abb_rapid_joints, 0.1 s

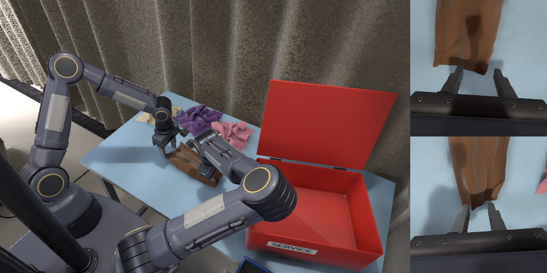R joints 32 42 55 115 -74 59 -27, 457 -161 61, 23 0 -97, 97 1 23, 32. L joints -5 43 22 99 -42 56 -37, 456 60 57, 1 0 -100, -100 -1 -1, 55. Torso joints 515. Base. Camera -55 -451 868, 58 38 -72, 55 -84 0
T_ROB_R: MoveAbsJ [32.0,42.2,55.4,114.5,-74.2,59.0,-26.8], vmax, fine, tool0;
T_ROB_R: g_MoveTo 32.5;
T_ROB_L: MoveAbsJ [-5.3,43.4,22.4,99.1,-41.8,56.0,-37.4], vmax, fine, tool0;
T_ROB_L: g_MoveTo 55.0;
Set_torso [514.5];
Set_base [0.0,0.0,0.0];

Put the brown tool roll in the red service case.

T_ROB_R: MoveAbsJ [31.0,46.6,56.0,106.2,-66.5,67.4,-35.0], vmax, fine, tool0;
T_ROB_R: g_MoveTo 34.0;
T_ROB_L: MoveAbsJ [-5.3,43.5,22.4,99.2,-41.8,56.0,-37.4], vmax, fine, tool0;
Set_base [-0.1,0.0,0.0];
